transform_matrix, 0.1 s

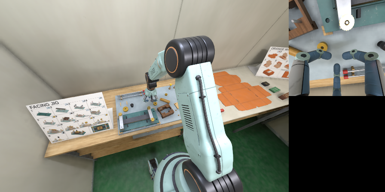R 490 34 72, 0 1 -100, 64 77 1, 30, tips 0 -23 132, 20 12 133, -20 12 133. Base. Camera 44 192 734, 59 -15 -79, -24 -97 0
matrix: -0.771 0.637 0.002 0.490 0.637 0.771 0.008 0.034 0.003 0.007 -1.000 0.072; gripper: 0.030; thumb: 0.000 -0.023 0.132; index: 0.020 0.012 0.133; middle: -0.020 0.012 0.133
base: 0.000 0.000 0.000

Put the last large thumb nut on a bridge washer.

matrix: -0.770 0.638 0.006 0.507 0.638 0.770 0.002 -0.018 -0.003 0.005 -1.000 0.065; thumb: 0.000 -0.024 0.132; index: 0.020 0.012 0.132; middle: -0.020 0.011 0.132
